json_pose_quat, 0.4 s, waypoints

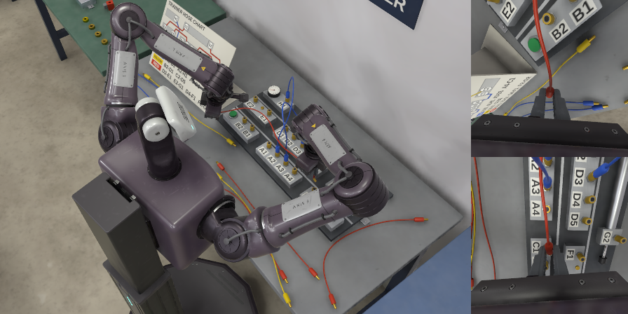R 449 -157 117, 5 2 -100, 100 -5 5, 12. L 417 251 111, 9 36 -93, -78 -55 -29, 12. Base. Camera -275 -603 1333, 40 44 -80, 70 -71 -4
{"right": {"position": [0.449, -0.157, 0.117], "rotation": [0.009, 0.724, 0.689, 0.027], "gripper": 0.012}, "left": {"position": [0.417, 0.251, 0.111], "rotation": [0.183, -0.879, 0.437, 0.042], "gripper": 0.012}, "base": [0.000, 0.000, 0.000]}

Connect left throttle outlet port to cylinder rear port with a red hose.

{"right": {"position": [0.543, -0.118, 0.136], "rotation": [-0.134, 0.703, 0.681, 0.155], "gripper": 0.000}, "left": {"position": [0.480, 0.240, 0.137], "rotation": [0.125, -0.940, 0.297, -0.110], "gripper": 0.000}}
